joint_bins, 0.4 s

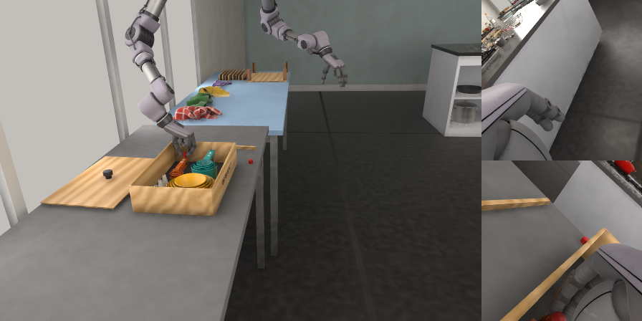R joints -18 33 75 81 -51 -91, 249 -419 58, 1 -1 -100, 57 82 0, 11, tips 14 32 124, 21 59 126, 5 58 125, -12 42 57, -28 39 52. L joints -30 31 112 17 -43 16, 331 400 210, 0 0 -100, -100 0 0, 96, tips 15 10 123, 26 -104 125, 5 -104 125, -11 -40 66, -27 -38 59. Torso joints 789. Base. Camera 1408 -1127 573, -70 60 -38, 66 75 -4

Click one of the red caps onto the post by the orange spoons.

127 129 129 129 128 128 31 127 120 130 128 133 129 128 131 129 128 128 128 128 128 128 128 128 128 128 128 128 255 128 128 128 128 128 128 128 128 128 128 128 128 128 128 128 128 128 128 128
